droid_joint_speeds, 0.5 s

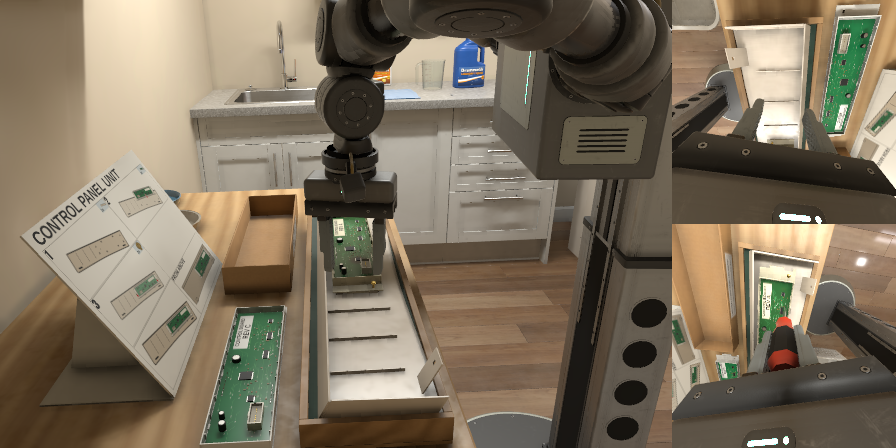R joints 122 18 -114 124 -62 19 77, 420 -129 247, -1 0 -100, -89 -46 1, 28. L joints 118 52 -121 130 -74 9 66, 408 344 200, -1 0 -100, 99 -15 -1, 55. Torso joints 774. Base. Camera 374 969 516, 8 -92 -38, -100 -7 -3

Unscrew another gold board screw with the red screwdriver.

[-0.03, 0.20, -0.02, 0.08, -0.09, -0.07, 1.87, 1.00, 0.00, 0.00, 0.00, 0.00, 0.00, 0.00, 0.00, 0.50, 0.000, 0.000, 0.000, 0.000]
